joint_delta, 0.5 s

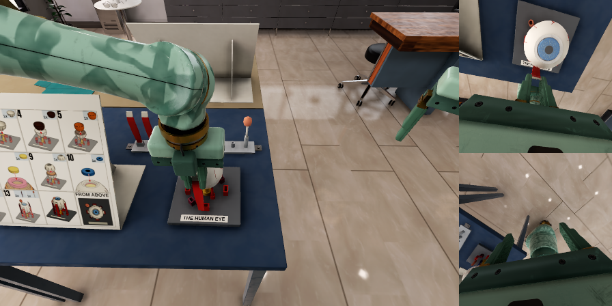R joints 143 65 -124 111 -108 108 -140, 455 -352 220, 1 -1 -100, -56 -83 0, 93. L joints 122 25 -108 116 129 -89 112, 414 74 149, 0 1 -100, -1 -100 -1, 16. Torso joints 257. Base. Camera 180 2 490, 67 2 -74, 3 -100 0

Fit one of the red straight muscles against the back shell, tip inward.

L494488500476493499491494 B500500500
